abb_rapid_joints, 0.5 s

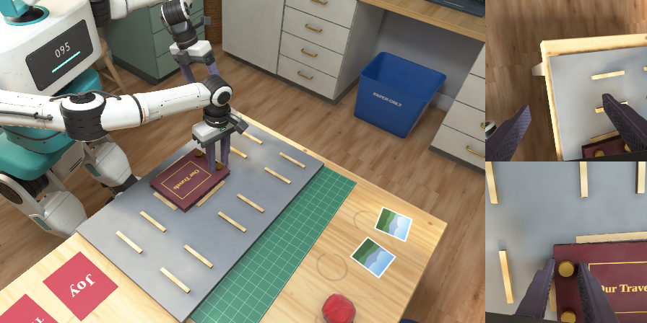R joints 92 -10 -102 48 -80 82 -95, 530 71 58, 0 0 -100, -46 -89 0, 34. L joints 80 67 -71 135 -104 93 -38, 406 261 142, 34 2 -94, 91 -24 33, 104. Torso joints 302. Base. Camera 869 -610 880, -25 64 -73, 92 39 3
T_ROB_R: MoveAbsJ [92.2,-9.7,-102.2,48.5,-79.9,81.9,-95.4], vmax, fine, tool0;
T_ROB_R: g_MoveTo 33.7;
T_ROB_L: MoveAbsJ [80.4,67.5,-70.5,135.0,-103.8,93.0,-38.3], vmax, fine, tool0;
T_ROB_L: g_MoveTo 104.0;
Set_torso [302.0];
Set_base [0.0,0.0,0.0];

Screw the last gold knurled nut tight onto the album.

T_ROB_R: MoveAbsJ [91.9,-9.2,-101.4,49.2,-80.9,82.1,-160.6], vmax, fine, tool0;
T_ROB_R: g_MoveTo 0.0;
Set_base [0.1,0.0,0.0];
